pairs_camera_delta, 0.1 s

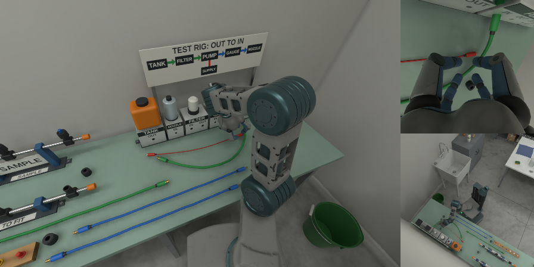R 171 -11 784, 41 45 79, 88 3 -47, 38, tips 0 -29 158, 29 0 157, 0 29 157, -29 0 157. Base. Head -4 47. Camera 634, 0 -68 -73

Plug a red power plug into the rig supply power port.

position x=+0 y=+1 z=+0 rotation rx=-0.1 ry=+0.0 rz=+0.2 grip=+1 thumb thumb_x=+0 thumb_y=+0 thumb_z=+0 index index_x=+0 index_y=+0 index_z=+0 middle middle_x=+0 middle_y=+0 middle_z=+0 ring ring_x=+0 ring_y=+0 ring_z=+0 | base forward=+0 left=+0 turn_left=+0.0 | head pan=-0.1 tilt=+0.0
